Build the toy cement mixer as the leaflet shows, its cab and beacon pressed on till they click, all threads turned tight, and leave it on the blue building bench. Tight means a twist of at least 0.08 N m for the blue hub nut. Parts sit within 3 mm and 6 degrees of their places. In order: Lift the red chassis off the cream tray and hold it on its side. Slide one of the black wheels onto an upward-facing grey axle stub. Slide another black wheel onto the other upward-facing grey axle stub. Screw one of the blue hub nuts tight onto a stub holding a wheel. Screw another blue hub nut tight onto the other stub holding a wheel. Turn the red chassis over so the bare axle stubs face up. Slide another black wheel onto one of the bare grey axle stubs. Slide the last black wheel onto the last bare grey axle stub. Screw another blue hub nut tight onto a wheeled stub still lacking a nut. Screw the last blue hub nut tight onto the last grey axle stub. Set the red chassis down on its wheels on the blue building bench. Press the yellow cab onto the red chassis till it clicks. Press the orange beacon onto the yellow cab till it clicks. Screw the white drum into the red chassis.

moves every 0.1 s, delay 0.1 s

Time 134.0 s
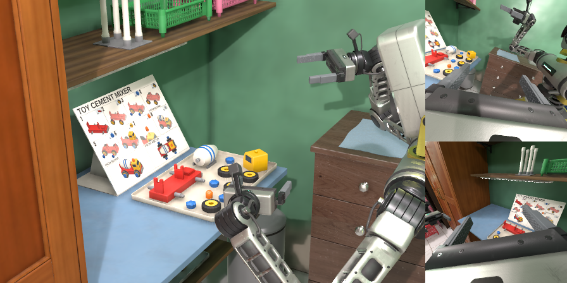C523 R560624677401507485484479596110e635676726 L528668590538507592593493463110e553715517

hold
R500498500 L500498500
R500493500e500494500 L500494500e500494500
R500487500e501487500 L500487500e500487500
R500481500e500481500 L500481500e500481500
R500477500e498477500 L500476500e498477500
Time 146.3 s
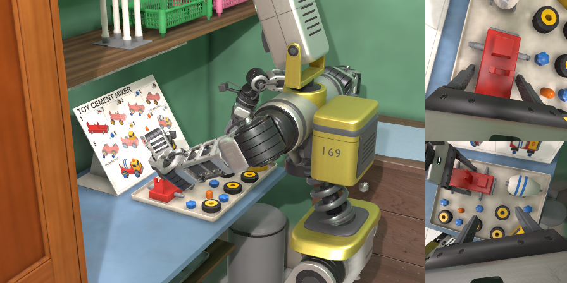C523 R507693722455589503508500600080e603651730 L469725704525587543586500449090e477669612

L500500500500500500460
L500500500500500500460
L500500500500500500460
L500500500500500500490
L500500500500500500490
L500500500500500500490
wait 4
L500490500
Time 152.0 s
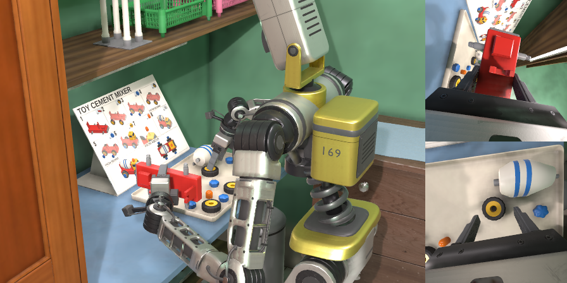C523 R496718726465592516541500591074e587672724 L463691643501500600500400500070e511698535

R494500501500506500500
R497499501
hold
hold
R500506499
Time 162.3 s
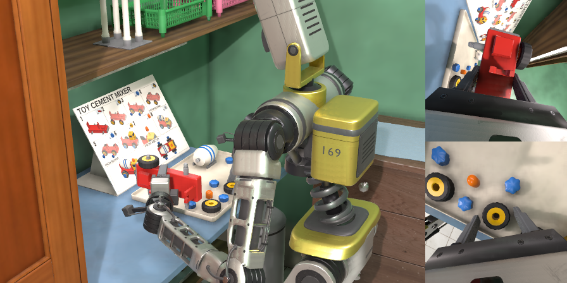C523 R511725694468594495485500599074e592659730 L463691643501500600500400500070e511698535

hold
hold
R500500500500501500460
R500500500500501500460
R500500500500500500460
R500500500500500500490
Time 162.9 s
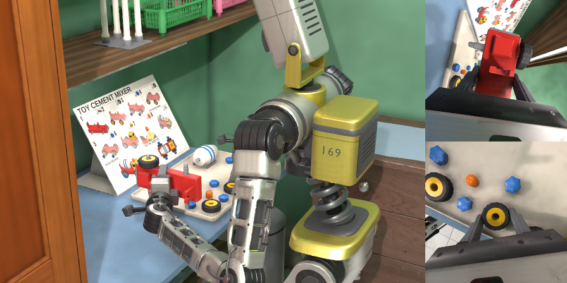C523 R511725694467594495486500599056e592659730 L463691643501500600500400500070e511698535

R500496500500500500490
R500489500500500500490
R498480497500499500500
R495471490500497500500
R491465480500493500500
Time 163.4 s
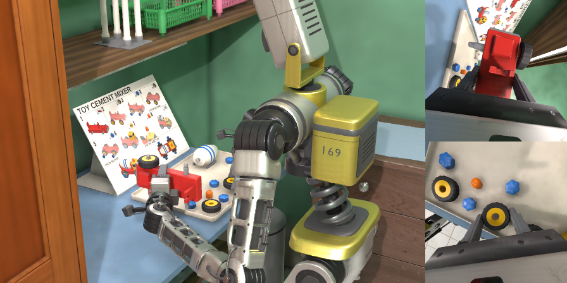C523 R511720694468594495485500599056e591658731 L463691643501500600500400500070e511698535

R486463470500490500500
R483464463500488500500
R482465460500488499500e450507498
R482465459500488500500
R482465459500487500500
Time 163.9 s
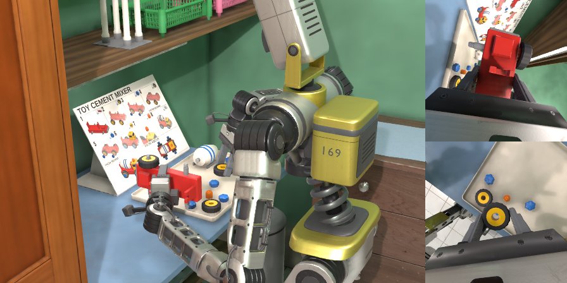C523 R503700676469595489466500594056e574660731 L463691643501500600500400500070e511698535

R482465459500487500500
R482466460500488500500
R482466460500488500500
R482465460500487500500
R483467461499488500500
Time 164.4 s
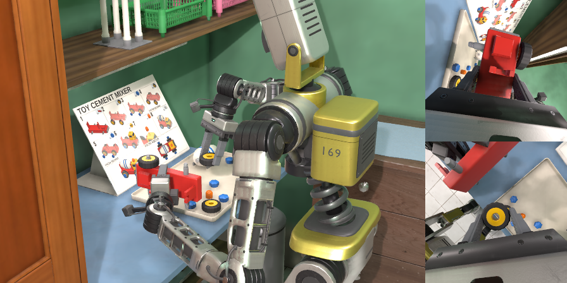C523 R493682654473595483445500584056e544658723 L463691643501500600500400500070e511698535

R485471465499489500500
R488477473500492500500e472481482
R491484481500494501500e483479491
R495491489e492484497
R498496496499499500500e497491499
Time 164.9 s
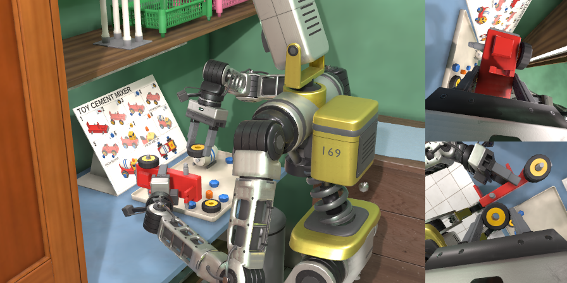C523 R486669640476595478433500574056e526648712 L463691643501500600500400500070e511698535

hold
hold
hold
R495501496
R490502490
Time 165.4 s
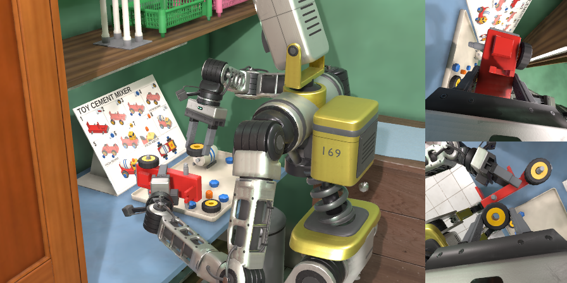C523 R486669639476594478432500574056e525646712 L463691643501500600500400500070e511698535

R486503486501500501500
R485503486
R488505488
R492507492
R496507496
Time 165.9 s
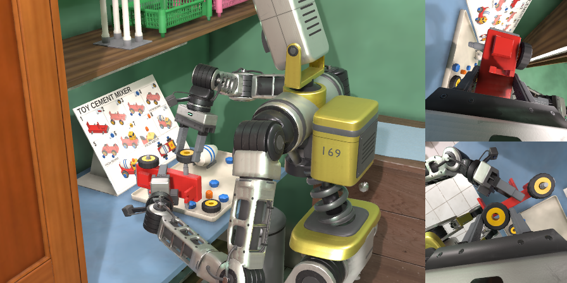C523 R479671632475595478432499574056e520645706 L463691643501500600500400500070e511698535

R499505499
R500504500
R500505500
R500507500
R500508500
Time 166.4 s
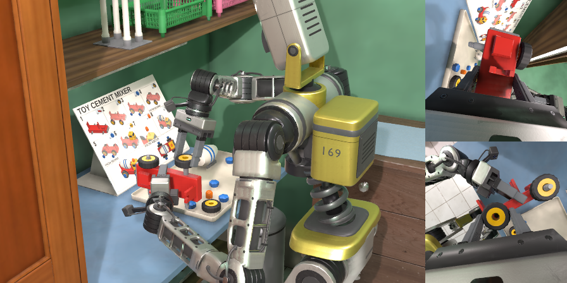C523 R478674632475594478432499574056e519647706 L463691643501500600500400500070e511698535

R500510500
R500511500
R501511500
R501509500
R500507500
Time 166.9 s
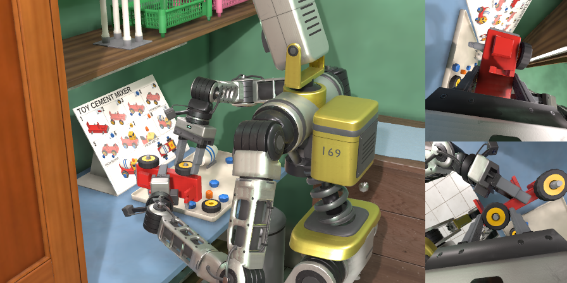C523 R478679632475594478432499574056e521650706 L463691643501500600500400500070e511698535

R500505500
R500503500
hold
hold
R500501500500500500510
R500501500500500500507
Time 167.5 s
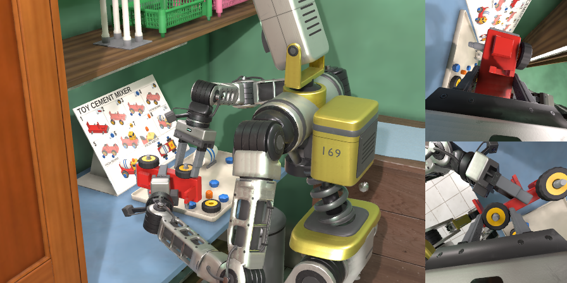C523 R478681632475594478432499574056e521651706 L463691643501500600501400500070e511698535

hold
hold
R500498500
R500490501
R501482505
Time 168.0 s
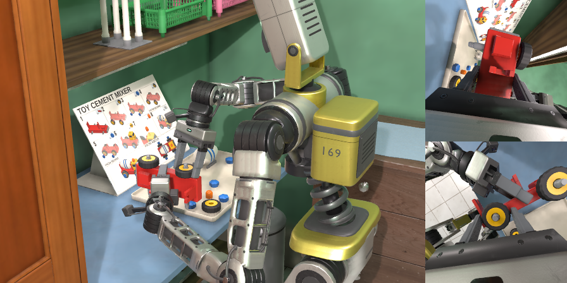C523 R478681632475594478432499574063e521651706 L463691643501500600500400500070e511698535

R505482520502498498500
R510487537503496497500
R512494549504495496500
R513499553504494496483
R514505553504494496500
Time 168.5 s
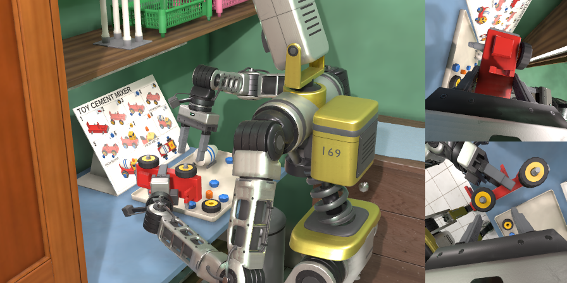C523 R482674646480596480429499570063e527646715 L463691643501500600500400500070e511698535

R514511552504494496500
R513519549505494496500
R512526546505494496500
R511533542505494496500
R510537540505494496500
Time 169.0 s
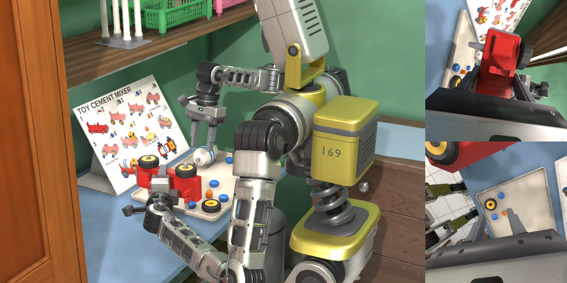C523 R489682672488598486421499562046e546648727 L463691643501500600500400500070e511698535

R509539538505494497500
R509540537505494497500
R509540536505494497500
R509540535505495497500
R508537531505495497500
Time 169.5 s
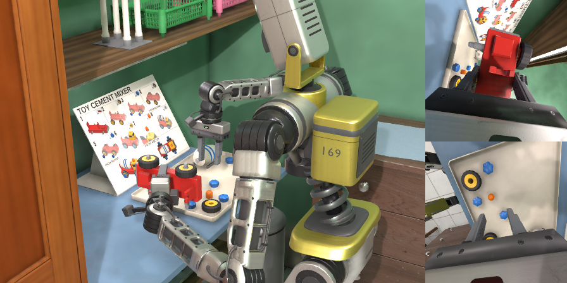C523 R494702693496600494415500552046e559653731 L463691643501500600500400500070e511698535

R507533525504496498500
R503525515503497499500
R502518506502498499500
R500509500
hold
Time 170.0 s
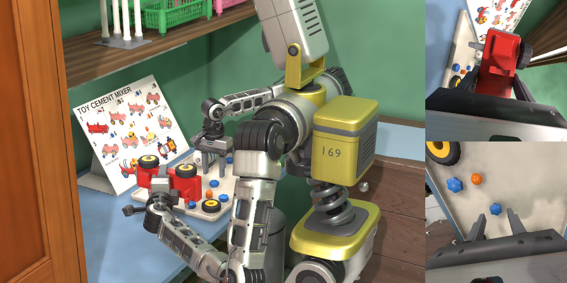C523 R497719704500600500411500546046e563657731 L463691643501500600500400500070e511698535

hold
R500500500
R500501500
R500505500
R500510500
R500514500
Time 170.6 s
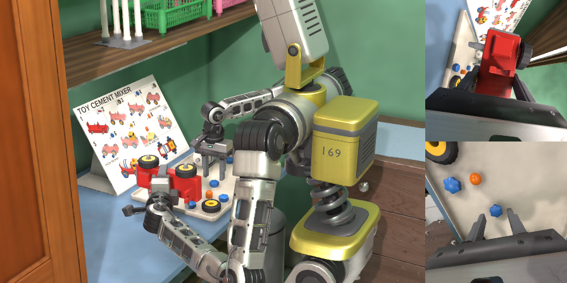C523 R497720704500600500411500546046e563657731 L463691643501500600500400500070e511698535

R500515500
R500512500
R500507500
R500503500
hold
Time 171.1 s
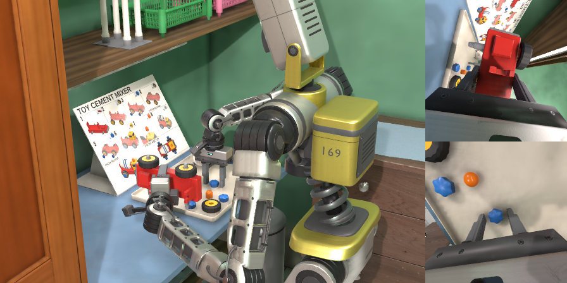C523 R497726704500600500411500546046e563659730 L463691643501500600500400500070e511698535

hold
R500500500500500500460
R500500500500500500460
R500500500500500500471
hold
R500499500
R500493500
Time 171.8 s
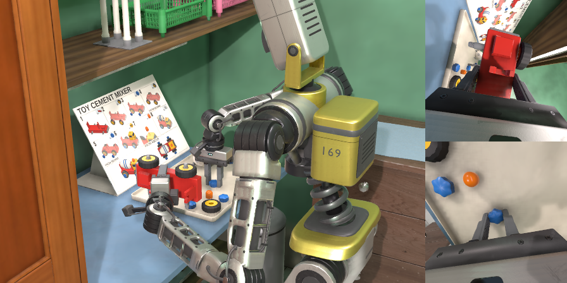C523 R497726704500600500411500546029e563659730 L463691643501500600500400500070e511698535

R500485500
R501473500500498500500
R500462500500496500500
R500453500500494500500
R498448498500491500500
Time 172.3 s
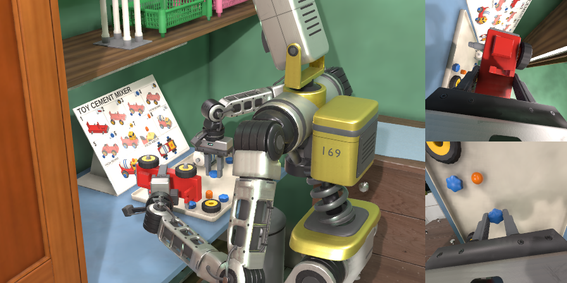C523 R497716704500600500410500544029e564655731 L463691643501500600500400500070e511698535

R493449490500489500500
R486454481500488499500
R477463471500488499500
R472471465500488500500
R469477461500488500500e455486482
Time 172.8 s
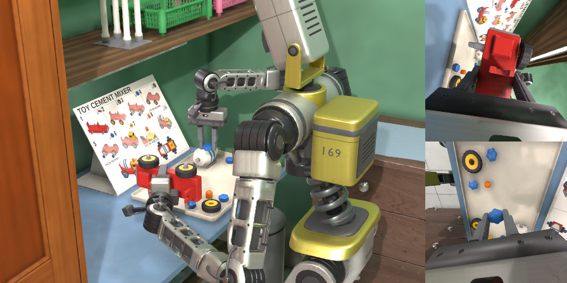C523 R491691696500600500403500526029e554647731 L463691643501500600500400500070e511698535

R468480459500489500500e454480478
R467482459500490500500e457481475
R468482459500490501500e460480472
R468482459499489501500e462476469
R468482459500489501500
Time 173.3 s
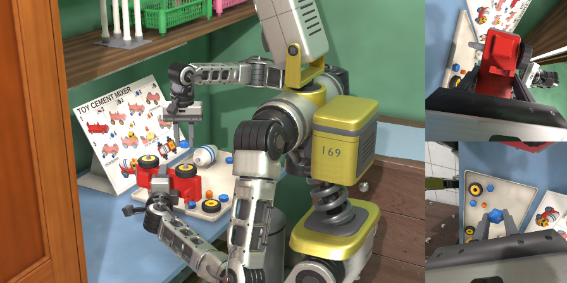C523 R474680675501600500400501505029e530638719 L463691643501500600500400500070e511698535

R468482459500489501500
R468482459500490500500
R471484463500490500500
R475489469500491501500
R483497480499493501500
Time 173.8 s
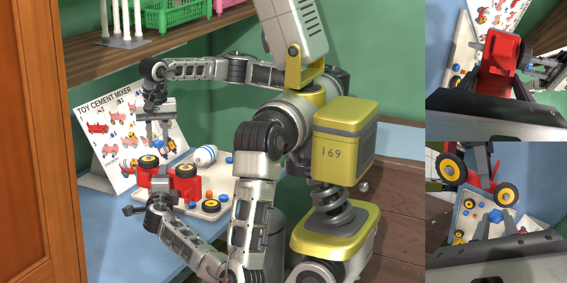C523 R457670654501600500401501486029e513628697 L463691643501500600500400500070e511699535

R491504489499496501500
R497504496500498501500
R499502499
R500500500
hold
